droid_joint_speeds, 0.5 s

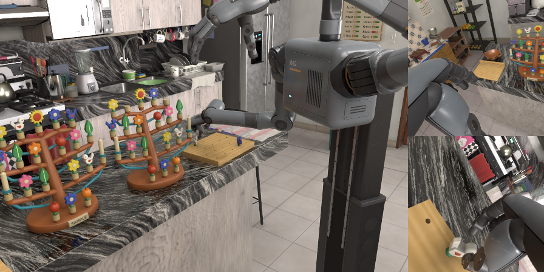R joints -17 14 44 92 2 -43 3, 246 -734 83, -11 -33 -94, 69 -70 17, 15, tips 17 25 124, 25 68 125, 6 44 75, -13 40 67. L joints 78 100 -40 106 119 -73 27, 530 278 641, -2 -34 -94, -96 26 -7, 96, tips 17 13 122, 29 -106 123, 6 -107 125, -18 -107 121. Torso joints 885. Base. Camera 836 969 743, -33 -88 -35, -93 36 -3

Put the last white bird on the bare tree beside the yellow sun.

[0.04, -0.03, 0.00, -0.12, -0.07, 0.12, 0.03, 0.97, 0.000, 0.012, 0.000, -0.001, -0.016, 0.000, 0.000, 0.000, 0.000, 0.000, 0.000, 0.000, 0.00, 0.00, 0.00, 0.00, 0.00, 0.00, 0.00, 0.00, 0.000, 0.000, 0.000, 0.000, 0.000, 0.000, 0.000, 0.000, 0.000, 0.000, 0.000, 0.000, 0.000, 0.000, 0.000, 0.000]
